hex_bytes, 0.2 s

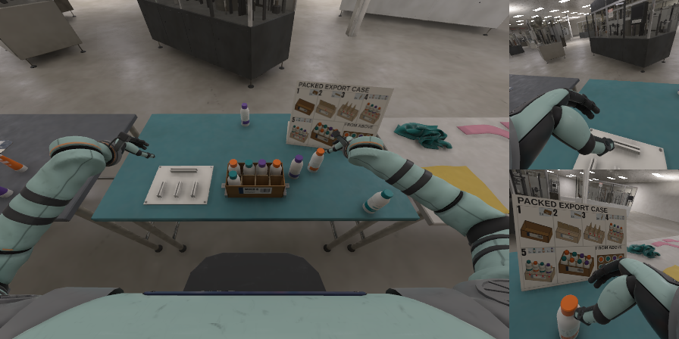R 300 478 457, -38 82 44, 76 1 65, 43, tips 13 11 105, 20 67 106, 6 68 105. L -348 408 377, 43 82 39, 67 0 -74, 44, tips 13 -11 105, 20 -67 105, 5 -68 105. Base. Head 0 53. Camera 650, 0 81 59, 100 0 0

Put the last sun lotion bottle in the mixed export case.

7FD7ED8EF7E281380D76480080080080080080080080080080080080080080080073F800800800800800800800800800800800800800800
